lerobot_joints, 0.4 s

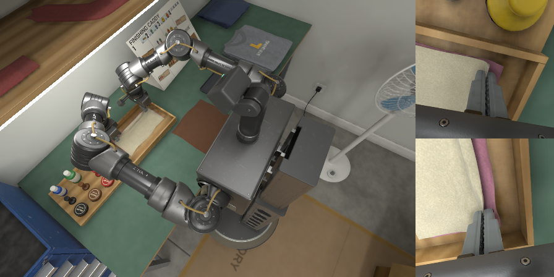R joints 109 -2 -124 66 -65 30 75, 627 -65 34, 0 0 -100, 100 -10 0, 2. L joints 109 5 -126 67 -65 30 56, 646 138 34, 0 0 -100, 99 -10 0, 2. Torso joints 591. Base. Camera -6 322 958, 25 -38 -89, -87 -49 -4
{"right_j1.pos": 108.7, "right_j2.pos": -1.9, "right_j3.pos": -123.5, "right_j4.pos": 66.1, "right_j5.pos": -65.3, "right_j6.pos": 30.1, "right_j7.pos": 74.8, "right_grip.pos": 2, "left_j1.pos": 108.9, "left_j2.pos": 5.4, "left_j3.pos": -125.9, "left_j4.pos": 66.5, "left_j5.pos": -65.2, "left_j6.pos": 30.0, "left_j7.pos": 56.2, "left_grip.pos": 2, "t1.pos": 590.7, "forward.pos": 0.0, "left.pos": 0.0, "turn_left.pos": 0.0}

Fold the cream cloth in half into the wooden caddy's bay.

{"right_j1.pos": 108.7, "right_j2.pos": -1.5, "right_j3.pos": -123.3, "right_j4.pos": 66.7, "right_j5.pos": -65.3, "right_j6.pos": 29.7, "right_j7.pos": 75.1, "right_grip.pos": 0, "left_j1.pos": 108.8, "left_j2.pos": 5.4, "left_j3.pos": -125.8, "left_j4.pos": 66.7, "left_j5.pos": -65.2, "left_j6.pos": 29.8, "left_j7.pos": 56.4, "left_grip.pos": 0, "t1.pos": 590.7, "forward.pos": 0.0, "left.pos": 0.0, "turn_left.pos": 0.0}
